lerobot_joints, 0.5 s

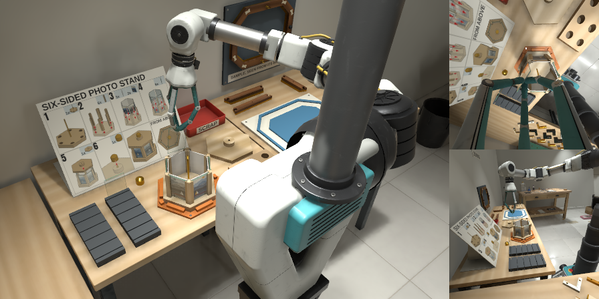R joints 74 42 -69 78 -99 93 36, 600 -181 216, 0 13 -99, -100 4 1, 0, tips 0 -6 199, 4 3 199, -4 3 199. Torso joints 457. Camera -220 324 937, 59 -49 -64, -62 -78 3
{"j1.pos": 73.5, "j2.pos": 41.6, "j3.pos": -69.2, "j4.pos": 77.8, "j5.pos": -98.5, "j6.pos": 92.5, "j7.pos": 35.9, "grip.pos": 0, "thumb_x.pos": 0.0, "thumb_y.pos": -6.1, "thumb_z.pos": 198.8, "index_x.pos": 4.1, "index_y.pos": 3.4, "index_z.pos": 198.9, "middle_x.pos": -3.8, "middle_y.pos": 3.3, "middle_z.pos": 199.4, "t1.pos": 457.2}

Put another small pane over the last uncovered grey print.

{"j1.pos": 72.7, "j2.pos": 42.2, "j3.pos": -69.2, "j4.pos": 78.0, "j5.pos": -98.7, "j6.pos": 91.5, "j7.pos": 35.4, "grip.pos": 11, "thumb_x.pos": 0.0, "thumb_y.pos": 10.2, "thumb_z.pos": 191.8, "index_x.pos": -15.4, "index_y.pos": -8.9, "index_z.pos": 188.9, "middle_x.pos": 17.4, "middle_y.pos": -10.2, "middle_z.pos": 188.3, "t1.pos": 457.2}
